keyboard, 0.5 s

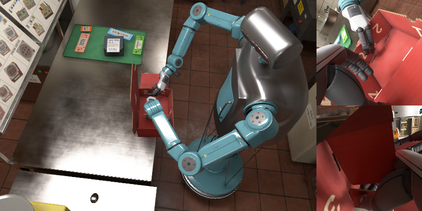R 15 1225 876, -68 73 -9, -6 -17 -98, 12, tips 15 33 124, 21 60 126, 4 60 125. L -1 1165 714, -25 97 2, -9 -1 -100, 54, tips 14 -11 124, 21 -81 125, 4 -80 125. Base. Camera 2115, 4 84 54, 100 -4 0

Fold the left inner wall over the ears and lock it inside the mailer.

R> a1 f2 s6 q2 x12 thumb 0 9 0 index 0 -10 0 middle 0 -8 0 L> x5 thumb 0 -2 1
